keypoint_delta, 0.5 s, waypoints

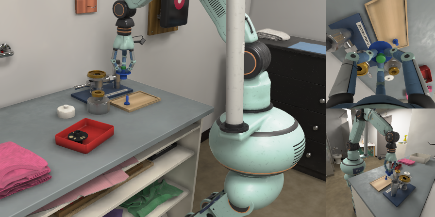R -141 462 1494, 0 100 -1, 2 -1 -100, 18, tips 0 -17 146, 15 8 146, -14 8 145. Base. Camera 607, 3 39 92, 100 -7 0

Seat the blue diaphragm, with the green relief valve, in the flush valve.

R400471526499501486499501515t500510495i486493492m514493493 B500500500
